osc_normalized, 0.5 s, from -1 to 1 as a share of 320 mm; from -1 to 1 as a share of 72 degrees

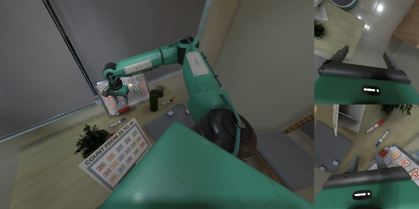R 576 -283 1028, 0 -1 -100, 83 55 -1, 50. L 504 497 1304, 0 0 -100, 0 100 0, 110. Base. Head -50 45. Camera 107 -62 1488, 45 -54 -71, -77 -64 0

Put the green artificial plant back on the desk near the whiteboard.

[0.032, 0.432, -0.025, 0.000, 0.000, 0.000, 0.08, 0.000, 0.002, -0.001, 0.000, 0.000, 0.000, -1.00, 0.000, 0.000, 0.000, 0.000, 0.000]
